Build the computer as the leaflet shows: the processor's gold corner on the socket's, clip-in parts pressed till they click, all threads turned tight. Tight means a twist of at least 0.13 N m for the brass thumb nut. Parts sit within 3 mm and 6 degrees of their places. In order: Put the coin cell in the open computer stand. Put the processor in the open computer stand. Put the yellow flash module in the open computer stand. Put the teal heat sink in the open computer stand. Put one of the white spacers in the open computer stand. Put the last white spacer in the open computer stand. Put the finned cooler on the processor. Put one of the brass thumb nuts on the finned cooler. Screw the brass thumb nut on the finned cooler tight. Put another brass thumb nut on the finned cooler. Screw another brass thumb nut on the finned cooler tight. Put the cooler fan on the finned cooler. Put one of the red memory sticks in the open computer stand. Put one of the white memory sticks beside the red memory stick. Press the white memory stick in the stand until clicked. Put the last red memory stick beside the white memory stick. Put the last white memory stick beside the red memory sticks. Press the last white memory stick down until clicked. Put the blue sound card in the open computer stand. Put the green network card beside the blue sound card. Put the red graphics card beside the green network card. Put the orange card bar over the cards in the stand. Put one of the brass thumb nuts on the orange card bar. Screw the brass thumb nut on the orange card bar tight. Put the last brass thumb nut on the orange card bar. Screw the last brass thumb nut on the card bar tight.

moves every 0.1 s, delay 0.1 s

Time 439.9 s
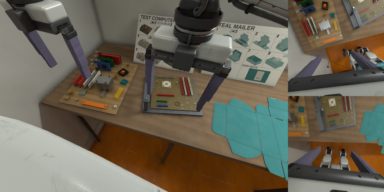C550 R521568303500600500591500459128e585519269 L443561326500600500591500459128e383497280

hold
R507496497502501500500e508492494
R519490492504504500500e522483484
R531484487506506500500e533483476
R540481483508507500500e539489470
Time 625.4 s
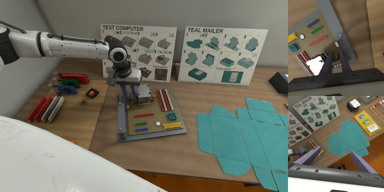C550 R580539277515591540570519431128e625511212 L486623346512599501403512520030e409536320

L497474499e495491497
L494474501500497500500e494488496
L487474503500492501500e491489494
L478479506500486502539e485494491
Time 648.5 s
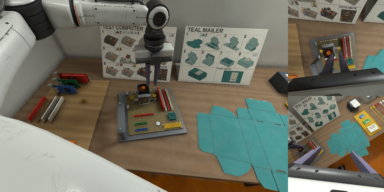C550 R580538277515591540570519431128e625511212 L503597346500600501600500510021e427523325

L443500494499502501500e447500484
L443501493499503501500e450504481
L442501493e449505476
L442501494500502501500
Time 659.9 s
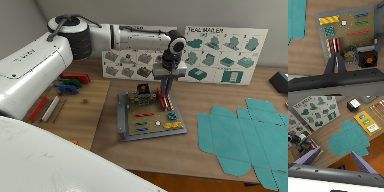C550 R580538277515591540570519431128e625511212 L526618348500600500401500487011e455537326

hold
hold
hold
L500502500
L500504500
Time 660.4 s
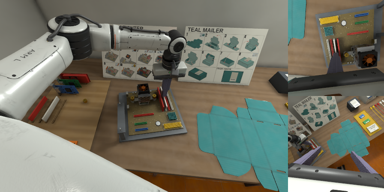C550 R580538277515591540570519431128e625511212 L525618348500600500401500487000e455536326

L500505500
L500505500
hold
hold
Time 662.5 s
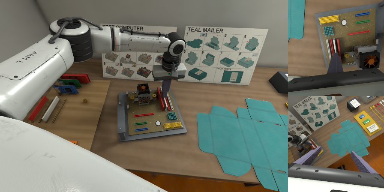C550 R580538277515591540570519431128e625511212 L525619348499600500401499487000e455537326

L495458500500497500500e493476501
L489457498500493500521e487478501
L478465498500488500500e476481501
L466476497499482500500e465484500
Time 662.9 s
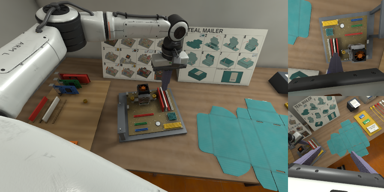C550 R580538277515591540570519431128e625511212 L523604348500600500402500483000e452530327

L455487496499476500500
L447495495500471501500
L444499495500469501500
L443500495499468500500
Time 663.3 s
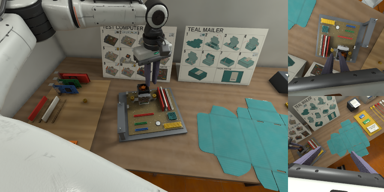C550 R580538277515591540570519431128e625511212 L505597347500600500413500450021e433525326

L442500495499468500500
L442500495499469501500e450500480
L442500495499469501500e452499476
L443500494500468501500
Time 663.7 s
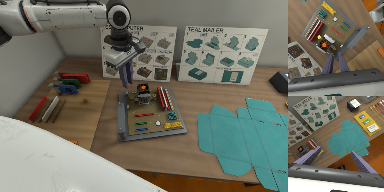C550 R580538277515591540570519431128e625511212 L480596345500600500446500416021e409525319

L442501494500468501500
L442500495499468501500
L442500495499468501500
L443500495500469501500
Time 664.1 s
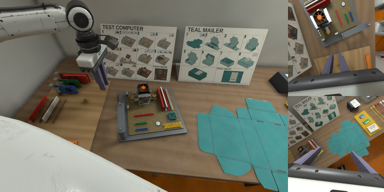C550 R580538277515591540570519431128e625511212 L455597342500600500491500400021e389529306

L443500495500469501500
L442500495499469501500
L442500495500469501500
L443500495500468501500
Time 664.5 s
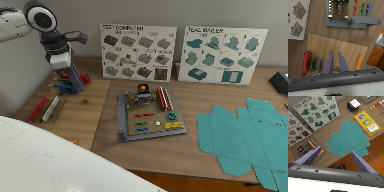C550 R580538277515591540570519431128e625511212 L426597340500600500544500410021e373535285

L443500494500468500500
L442500495500469500500e489512467
L442500495500469501500e493513474
L443500495500469501500
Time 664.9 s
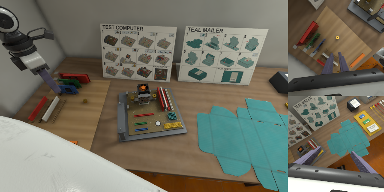C550 R580538277515591540570519431128e625511212 L401596338501600500580499441021e368541270

L445502495500470501500
L448506495499472501500
L459512496500477501500
L470520498500483501500
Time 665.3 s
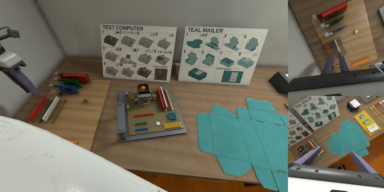C550 R580538277515591540570519431128e625511212 L378598336501600499598499481021e366543262

L480528499500489501500e500506495
L488532499500494501500e500505496
L495532500
L498528499
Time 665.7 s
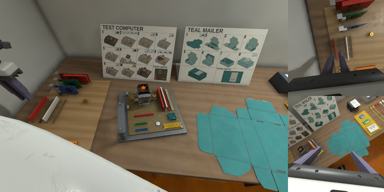C550 R580538277515591540570519431128e625511212 L371609335500600499600500495021e366544261

L500516500501500500500
hold
hold
hold
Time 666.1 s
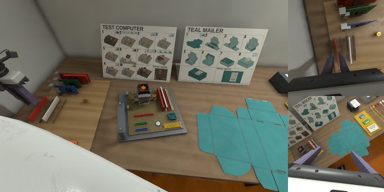C550 R580538277515591540570519431128e625511212 L370617335500600500600500496021e366544261

L502509501
L503519501
L502521501
L500518501
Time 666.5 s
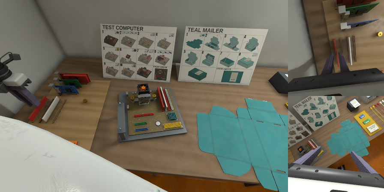C550 R580538277515591540570519431128e625511212 L371620335500600500600500496021e366544261

L500511500
hold
hold
L500499500500500500479
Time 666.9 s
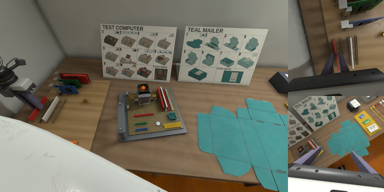C550 R580538277515591540570519431128e625511212 L371626336500600500600500496021e366543262

hold
hold
hold
hold
hold
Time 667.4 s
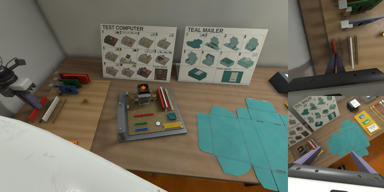C550 R580538277515591540570519431128e625511212 L371625336500600500600500496005e366543262

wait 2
L500498500
L500488500
L500479500e500505497
L500483500e500504497
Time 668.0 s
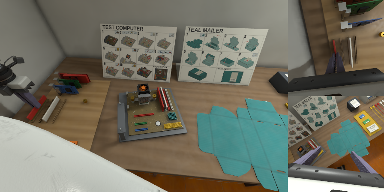C550 R580538277515591540570519431128e625511212 L371620336500600500600500496005e366544261

hold
hold
L500500500
L500497500
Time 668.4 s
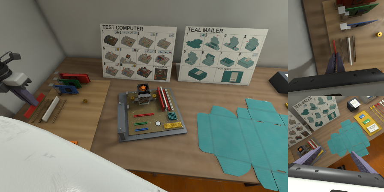C550 R580538277515591540570519431128e625511212 L371619336500600500600500496005e366544261

L500484500
L501470500
L504459500500501500500
L508455500500504500500
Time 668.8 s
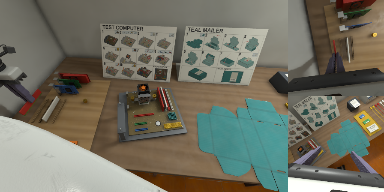C550 R580538277515591540570519431128e625511212 L372607336500600500600500495005e366544261

L518461501500510499500
L529472503499516499500e502500512
L542484504499522500500
L550493505500527500500
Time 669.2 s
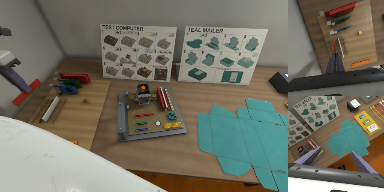C550 R580538277515591540570518431128e625511212 L384594337500600500596500473005e367543265

L555498505500529499500
L557499505499530498500
L558500505499531498500
L558500505500531499500
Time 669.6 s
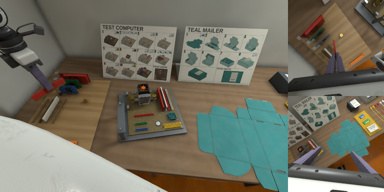C550 R580538277515591540570518431128e625511212 L408594339501600499574499433005e369538276

L558500505500530499500
L558499505499530499500
L557500505499531499500
L557500505500531499500
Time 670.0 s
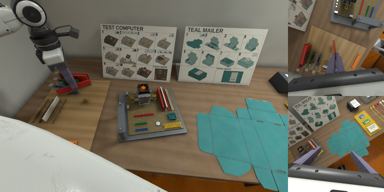C550 R580538277515591540570518431128e625511212 L433594341500600497536497407005e377533292

L557499506500530499500e529485537
L557499506499530499500e534483537
L557499506499530499500
L557500505500530500500
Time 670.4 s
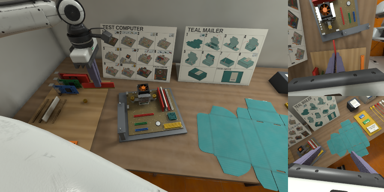C550 R580538277515591540570518431128e625511212 L458593343499600496490496401005e393527309

L557500505500530500500
L556500505500531499500
L556499505500531499500
L557499506500530500500e554495520
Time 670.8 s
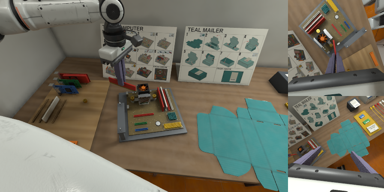C550 R580538277515591540570518431128e625511212 L483593345497600496447495416005e414525321

L557500506500530500500e556496516
L557500506500531500500e556498511
L557499506500531500500e556500506
L555500506500530500500e557502502
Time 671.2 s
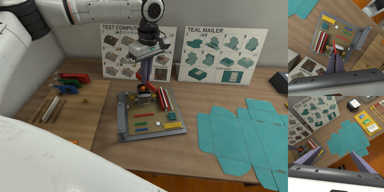C550 R580538277515591540570518431128e625511212 L505593347495600496418494444005e433524326

L550506505501527500500e551504498
L544512505501523500500
L532519505501517500500
L521525504501511499500
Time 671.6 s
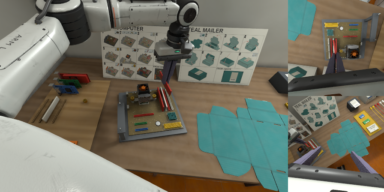C550 R580538277515591540570518431128e625511212 L526597348493600498403492479005e457526325

L510533502500506499500
L505537501500503499500
L502535501
L500529501e504512500
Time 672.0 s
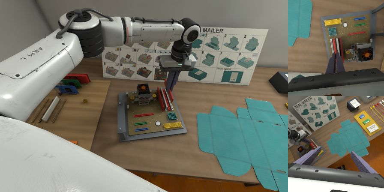C550 R580538277515591540570518431128e625511212 L530613349494600499401493487005e465536324

L500516501
L500505500
hold
hold
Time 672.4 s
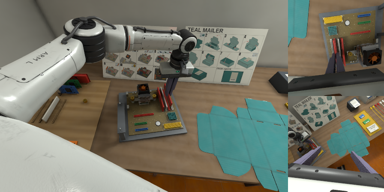C550 R580538277515591540570519431128e625511212 L530618349494600499401494487005e465537324

L500502500501501501500
L500505500502501501500
L500506500503500501500
L499505500
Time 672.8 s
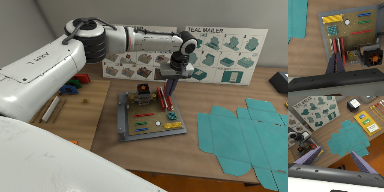C550 R580538277515591540570519431128e625511212 L530619349493600502401493487005e465537324

L499504500
L498503500
L499503500
L499504500
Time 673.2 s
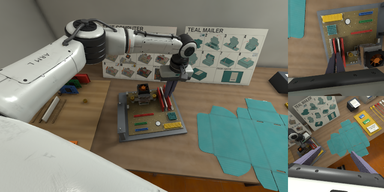C550 R580538277515591540570519431128e625511212 L530621349492600502401493487005e465538324

L500502498
L500501497
L501501498
L500502500498500500500
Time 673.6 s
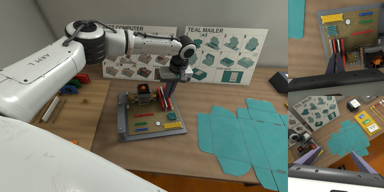C550 R580538277515591540570519431128e625511212 L530622348492600502401493487005e465539324

L500502500497501500500
L500502500
L500501501499500500500
hold
